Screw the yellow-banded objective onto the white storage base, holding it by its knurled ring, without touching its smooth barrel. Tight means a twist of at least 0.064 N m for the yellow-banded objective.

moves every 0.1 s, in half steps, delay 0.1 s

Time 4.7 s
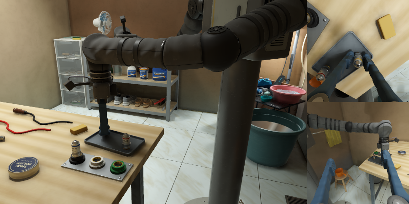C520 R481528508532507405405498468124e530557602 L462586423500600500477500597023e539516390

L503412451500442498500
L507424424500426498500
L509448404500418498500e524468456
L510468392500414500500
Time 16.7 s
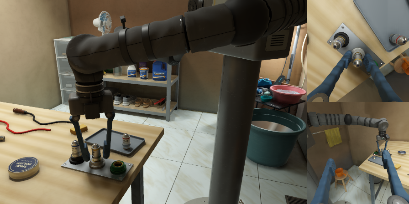C520 R482528508532507405405498468124e530557602 L465585383500600500593500537032e546500375

L500500500500350500500
L500500500500350500500
L500500498500350500500
L500500500498348500500e506524501
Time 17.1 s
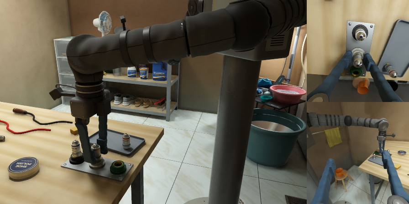C520 R482528508532507405405498468124e530557602 L465585383500600500529500596032e547503375

L500500500498348500500
L500500500500348500500
L500500500500350500500
L500500500500350500500
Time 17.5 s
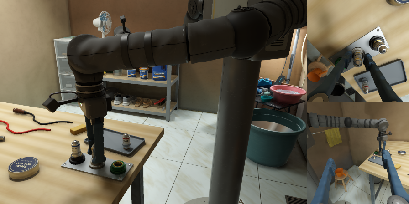C520 R481528508532507405405498468124e530557602 L465585383500600500443500582032e547507376

L500500500498350500500
L500500500498356500488
L500502500500398500500
L500500500500446500500
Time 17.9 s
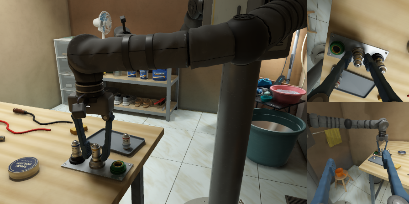C520 R482528508532507405405498468124e530557602 L465585383500600500400500507032e548510376

hold
L500500500500506500500
L500500500500550500500
L500500500500598500496
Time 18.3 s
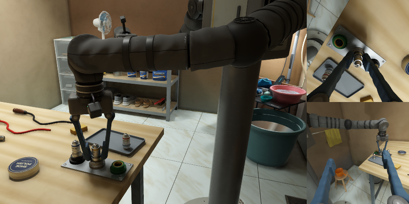C520 R482528508532507405405498468124e530557602 L465585383500600500401500484023e548511376

L500500500500634500500
L500500500500648500500e498484498
L500500500500650500500
L500500500500652500500
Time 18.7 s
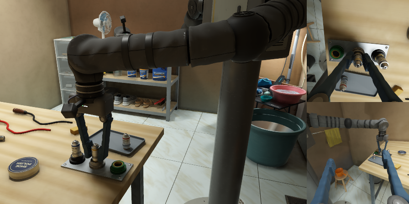C520 R482528508532507405405498468124e530557602 L465585383500600500413500549023e548508376

L500500500500652500500
L500500500500652500500
L500500500500650500500
L500500500500650500500
